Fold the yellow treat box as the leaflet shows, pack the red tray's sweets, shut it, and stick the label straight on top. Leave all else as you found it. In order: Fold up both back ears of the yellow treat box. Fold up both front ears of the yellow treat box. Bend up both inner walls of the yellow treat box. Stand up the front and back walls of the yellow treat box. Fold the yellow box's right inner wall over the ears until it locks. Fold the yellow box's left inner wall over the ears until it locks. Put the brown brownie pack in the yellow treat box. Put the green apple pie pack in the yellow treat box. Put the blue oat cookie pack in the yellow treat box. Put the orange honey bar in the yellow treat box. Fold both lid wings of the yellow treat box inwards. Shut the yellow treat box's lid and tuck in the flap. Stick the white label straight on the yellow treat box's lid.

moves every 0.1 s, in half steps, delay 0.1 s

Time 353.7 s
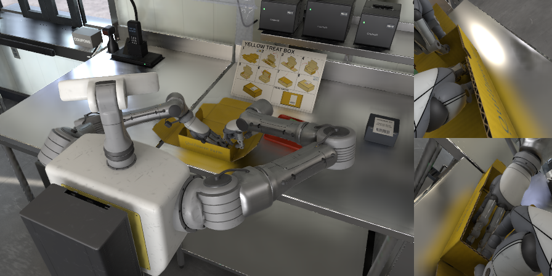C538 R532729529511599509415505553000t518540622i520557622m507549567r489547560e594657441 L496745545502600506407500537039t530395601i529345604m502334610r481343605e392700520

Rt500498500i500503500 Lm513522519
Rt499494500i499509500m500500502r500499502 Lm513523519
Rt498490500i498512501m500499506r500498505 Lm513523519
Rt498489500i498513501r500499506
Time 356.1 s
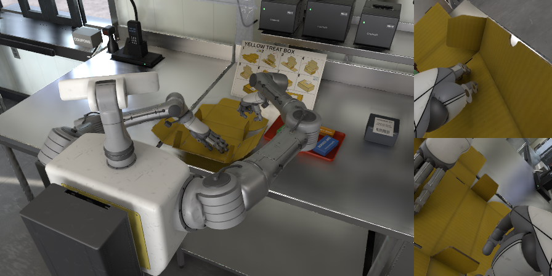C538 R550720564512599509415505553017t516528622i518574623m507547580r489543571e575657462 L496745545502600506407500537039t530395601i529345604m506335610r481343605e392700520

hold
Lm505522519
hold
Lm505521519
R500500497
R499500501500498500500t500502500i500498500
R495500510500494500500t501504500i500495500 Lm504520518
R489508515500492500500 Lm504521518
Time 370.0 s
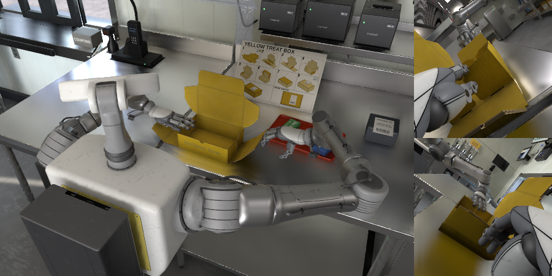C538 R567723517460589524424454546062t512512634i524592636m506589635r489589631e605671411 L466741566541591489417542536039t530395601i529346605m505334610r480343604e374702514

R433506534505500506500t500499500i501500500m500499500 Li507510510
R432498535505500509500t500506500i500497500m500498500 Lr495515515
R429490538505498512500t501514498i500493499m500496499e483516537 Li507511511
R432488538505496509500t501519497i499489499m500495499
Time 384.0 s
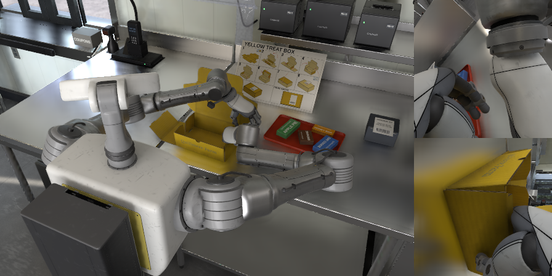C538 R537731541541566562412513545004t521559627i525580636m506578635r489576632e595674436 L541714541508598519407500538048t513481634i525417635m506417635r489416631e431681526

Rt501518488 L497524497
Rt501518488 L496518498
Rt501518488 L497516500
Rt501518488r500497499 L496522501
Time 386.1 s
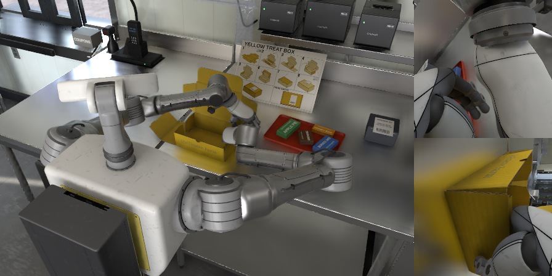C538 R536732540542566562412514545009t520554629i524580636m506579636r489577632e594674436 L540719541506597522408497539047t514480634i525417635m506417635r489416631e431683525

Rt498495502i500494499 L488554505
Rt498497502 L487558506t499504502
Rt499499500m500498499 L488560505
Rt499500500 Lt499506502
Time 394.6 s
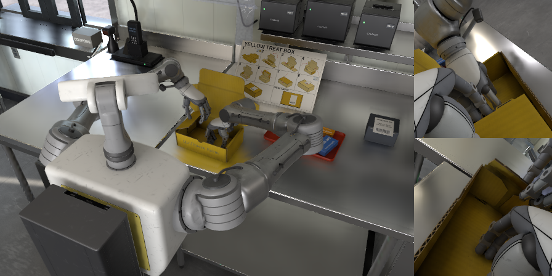C538 R514737544501600500416501555038t514523634i525577636m506579636r489578631e577660460 L491714557500600500409500541039t514477635i525421635m506421635r489420631e395680529

Ri501517501 L478422512499500499500t499509499i500492500m500492500r500493500e490452509
L452424525497500494500t499509500i500494500
L425452539495500488500t499504500
L406484548492500483500t500500501
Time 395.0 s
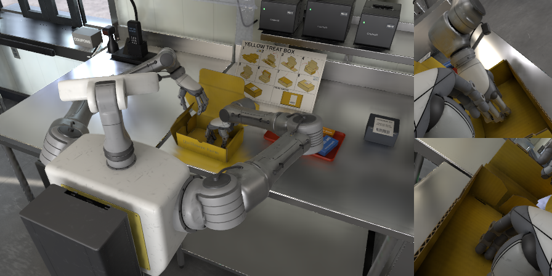C538 R514737544501600500416501555039t514523634i525578636m506579636r489578631e577659460 L486702560502600499409502541055t513486633i525414635m506414635r489414631e391673530

Rm501500501 L398504552491500481500
Ri501513501m501500501 L398514552490500483500
Ri501512501 L398514552491500484500t500499500
L400514550492500483500
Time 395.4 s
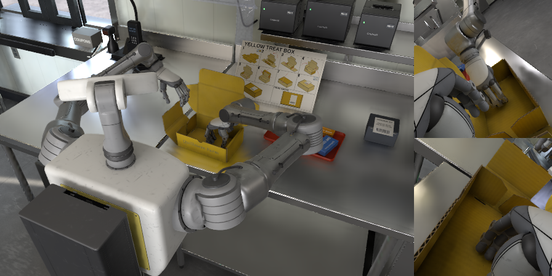C538 R514737544501600500416501555039t514523634i525580636m507578636r489578631e577660460 L467700569514599494410516540056t513486634i525414635m506413635r489413631e379674527

Ri500511501m500500501 L404520549491500481500
Ri500510501 L426546540490500480500
L455574530490500480500e510532496
Ri500510501 L488598516490500480500e527548497
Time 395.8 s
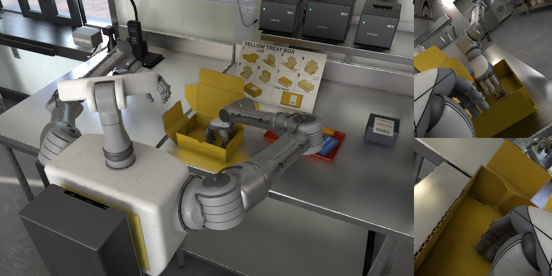C538 R513737544501600500416501555039t514523634i525580636m507578636r489578631e577660460 L448705579528595488413531539055t513485634i525414635m506413635r489413631e373678524

Ri500509501 L518596502491500481500e536550497
L555570477491500481500
Ri500509501 L580532460492500483500
Ri500509502m500501501 L584502453494502484500
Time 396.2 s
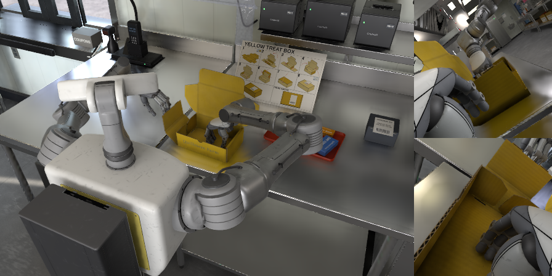C538 R513737544501600500416501555038t514523634i525579635m506577635r489578631e577660460 L451723579542589481419546536056t513485634i525414635m506413635r489413631e377688522

Ri500508502m500502501 L578488458495504488500
L573488464496504493500
Ri500507501 L564494469499504496500
L539498481e514502503
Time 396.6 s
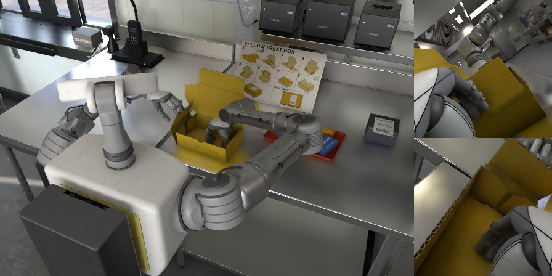C538 R513737544501600499416501555039t514523634i525579636m506577636r489578631e577660460 L467722571549584477424554536055t513485634i525414635m506413635r489413631e381694521

Rm501502500
Ri501506501
Li500499501
Ri501505501 L506500497501500501500
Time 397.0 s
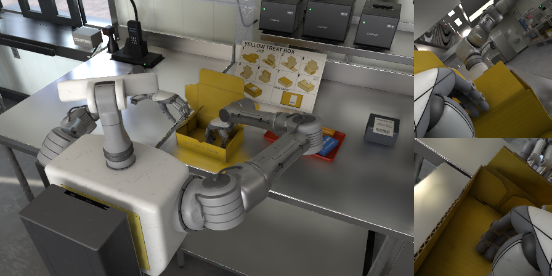C538 R513737544501600499416501555039t514523634i525579635m507577635r489578631e577660460 L472721568549584476425555537055t513485634i525414635m506413635r489413631e383694521

L517498490504502507500
Rm500502501 L532496482505502512500
Ri500504502 L538498479506504513500i500499500
L541502479508504515500i500496500
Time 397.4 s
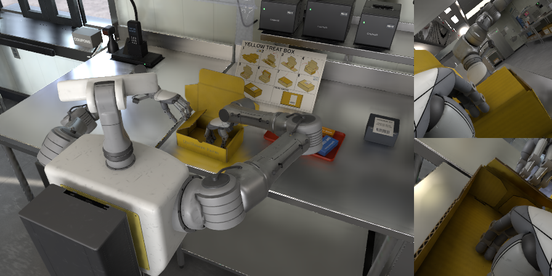C538 R513737544501600499417501555038t514523634i525579635m507577635r489578631e577660460 L474721567546586477423551538054t513485634i525416636m506413635r489413631e383694522

Rm499502501 L540502482512504522500
L538506482516504529500
Ri501504501 L536514483517504533500i500501500m501500501
L533520483518504535500
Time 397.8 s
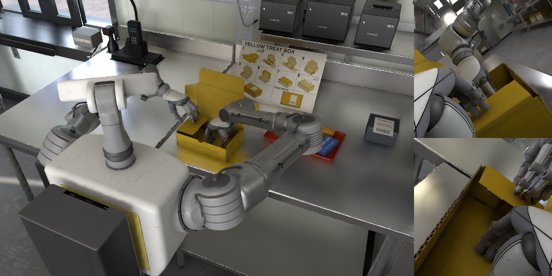C538 R513737544501600499417501555039t514523634i525579636m506578636r489578631e577660460 L482721563533593483418537544056t513485634i525412636m506413635r489413631e387690524

Ri501503501 L527522489518504532500
L517524492518504529500
L507524496516502526500
Rm500501500 L503520497513500523500
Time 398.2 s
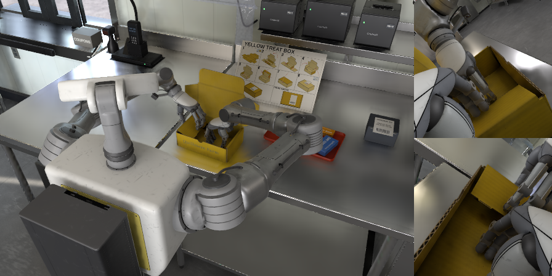C538 R513737544501600499417501555039t514523634i525579636m506578635r489578631e577660460 L486726561510599494414512549056t513485634i525413636m507413635r489413631e393686527

Ri500502501 L500512500
Li500500499m499500500
hold
Ri501501501
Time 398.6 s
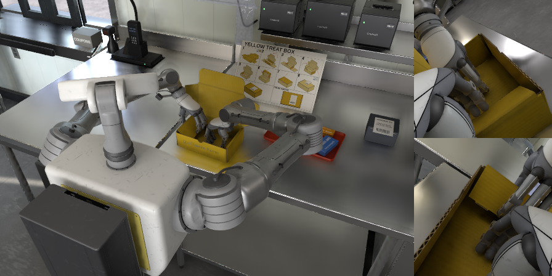C538 R513737544501600499417501555039t514523634i525579636m506578635r489578631e577660460 L486729562500600500413500550055t513485634i525414636m507413636r489413631e395685527

Li500499500
Rm501500500 L503502500503500500500t500497500r500502500
L504502499513500496500t501495500r500505500
L506502497520500492500e476504495
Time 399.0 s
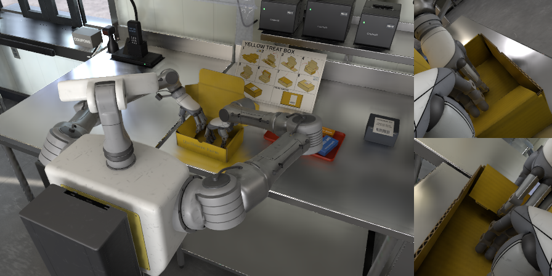C538 R513737544501600499417501555039t514523634i525578636m506579635r489578631e577660460 L486729562501600500413500550055t513485634i525413635m506413635r489413631e395685527

Ri500501500m500499500 L501504501524498491500t501496500r500505500
L498508504524498491500t500493499i500505500m500503499r500502500
Ri500500501 L498510504526500490500t500494499
Ri500502501m500500501 L497510506526500490500t500495499i499507500r500501500
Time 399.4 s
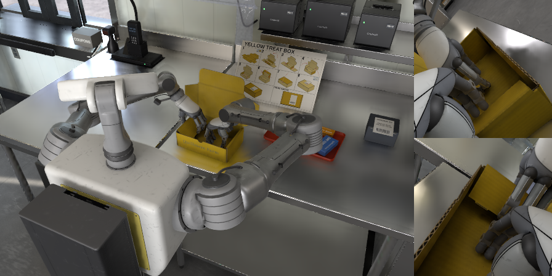C538 R513737544501600499417501555039t514523634i525578635m507578635r489578631e577660460 L486729562506599516413497549051t514480634i525413635m506414635r489419631e389686526

Rt500504499i500499500m500499500 L497510506526500490500t500494499i499506500m500502500
Rt500501500 L498510507526500493500t500493499i499506500m500503500r500502500
L498508507526500493500t500492499i500506499m500503500r500502500
Ri500499501m500500501 L500506506524502491500t499492499i500507499m500504500r500502500
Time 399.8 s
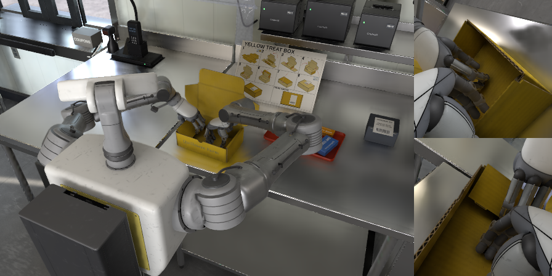C538 R513737544501600499417501555036t514525634i525578635m507578635r489578631e577660460 L486731564512594533413494548041t514475633i525418635m506417635r489420631e382690523

Rt500498500 L498506504524502491500t499492499i500508499m500504500r500503500
L498506504527502491500t499492499i499508499m500504500
L498506507527502491500t499492499i499508499m500504500r500503500
Ri500499501 L500506508524502491500t499491498i499510498m500504499r500503500
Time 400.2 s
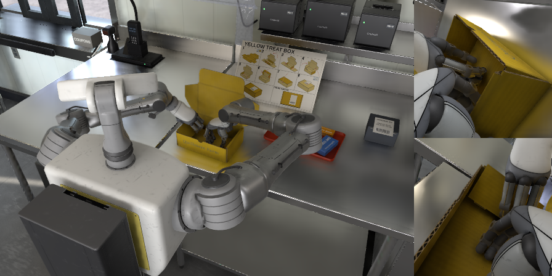C538 R513737544501600499417501555038t514524634i525578635m507577635r489578631e577660460 L485731566518585549413491548031t515469633i525422635m506422635r489423631e377694520

Rm500500501 L498506510524500491500t498490497i499511498m500504499r500503500
Rt500501500 L498506510526500493500t498490498i498513498m500504500r500503500
Ri501499501 L499504511527502491500t498490498i498513498m500503500
L501502510523502493500t498490498i498515497
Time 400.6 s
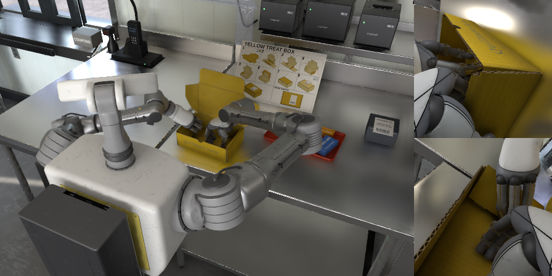C538 R513737544501600500417501555038t514523634i524578635m506578635r489578631e577660460 L485732567524575562413488547024t516465632i526423635m506427634r489427631e373699516

Ri501498501m500500501 L501502510516500497500t498489496i498517496m500503499r500502500
Lt498488496i498518496m500504499r500502500
Lt498487496r500502500
L501500507t498485495i497519495m500504499r500502500
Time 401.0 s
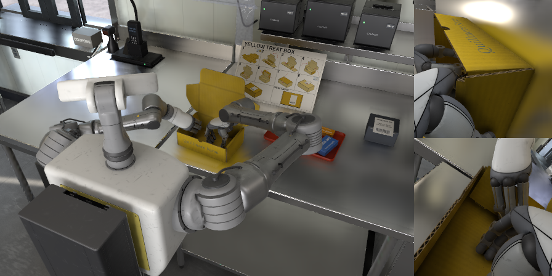C538 R513737544501600500417501556037t514524634i524578636m506577636r489578631e577660460 L485732568527567570413486547020t517463632i526424635m506429634r489429631e371702513

Ri502498501 Lt498484495i497519495m500504499
R506504492497498494500 Lt498483494i497520494m500504499
R507464496502498493500 Lt497482493i497520494m500505498r500501500
R508424503505500493500e507450496 Lt497480493i497521494
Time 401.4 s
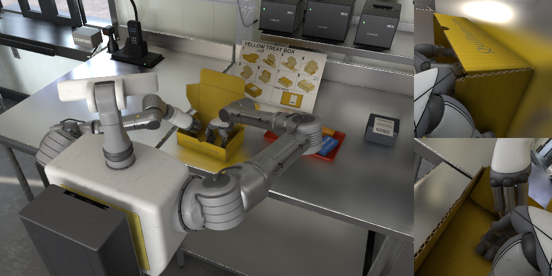C538 R513737544501600499417501555038t514524634i525578636m506578636r489578631e577660460 L485732568527566570413486547018t517462632i526426635m506431634r489431631e371702513

R504390507509500495500i499500499m500500499e507434496 Lt498478492m500505499r500501500e504500502
R495388510509500498500i499501499e499440501 Lt497478492
R486396518509500498500e488448508 Lt497477491i497520493m500505499r500502500
R467420532510500496500 Lt497476491i497521493
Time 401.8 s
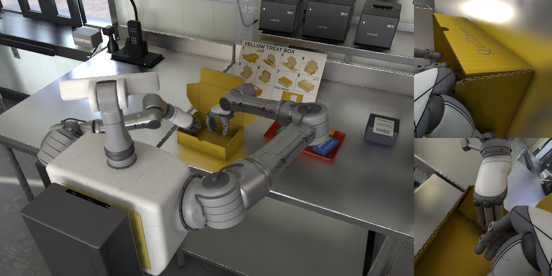C538 R514719546504600504417501556037t514524634i525576636m506578635r489578631e579648459 L485732569527566570413486546017t516463633i526428635m506433634r489432631e371702513

R441450548509500495500 Lt497476491
R422476557509498495500 Lt497476491m500505498
R415492561509498495500e418504558 Lt497476491r500501500
R414498560509498495500e412506555 Lt496476491i497521493
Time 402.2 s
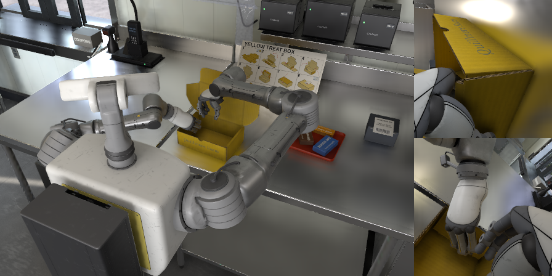C538 R504707556507599510417500555037t514524634i525577636m506578635r489578631e570643466 L485732569526566570413486546016t516463633i526428635m506433634r489434631e371702513

R414500560509500495500e405510554 Lt496476491
R417512557509500495500e403524551 Lt496476491m500506498
R420534551507500496500e405536541 Lt496476491
R439538537 Lt495476491
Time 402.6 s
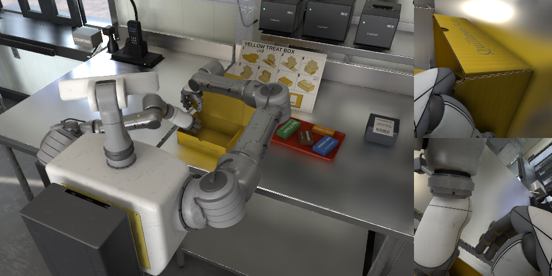C538 R487708569511598515416501555037t514524634i525577636m506578635r489578631e552644476 L485732569526566570412486546016t516463633i526428635m506433634r489435631e371702513

R471524516504500499500 Lt495476491i497521493
L502500496500500500500t495476491r500501500
R504500496 Lt495476491
R502498496501500501500 Lt494476491i496521493
